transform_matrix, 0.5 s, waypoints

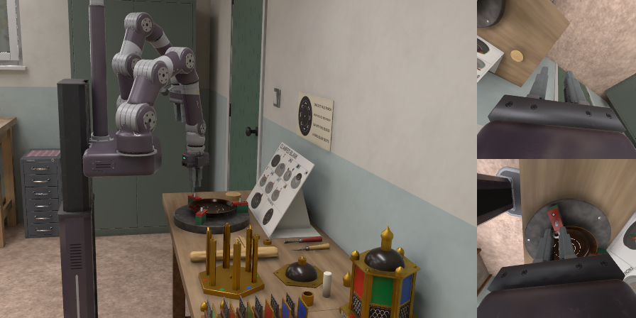R 289 66 945, 0 0 -100, 93 36 0, 15. L 269 365 1158, 8 5 -100, -48 87 1, 34. Base. Camera 23 -1826 1470, 22 95 -22, 98 -22 3
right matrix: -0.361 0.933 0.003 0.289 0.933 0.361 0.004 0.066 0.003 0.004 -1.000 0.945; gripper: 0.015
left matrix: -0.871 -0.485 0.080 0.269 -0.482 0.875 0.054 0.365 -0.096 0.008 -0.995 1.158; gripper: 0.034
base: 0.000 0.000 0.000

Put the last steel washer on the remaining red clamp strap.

right matrix: -0.361 0.933 0.003 0.289 0.933 0.361 0.005 0.072 0.003 0.005 -1.000 0.922; gripper: 0.000
left matrix: -0.871 -0.485 0.080 0.269 -0.482 0.875 0.055 0.365 -0.096 0.009 -0.995 1.158
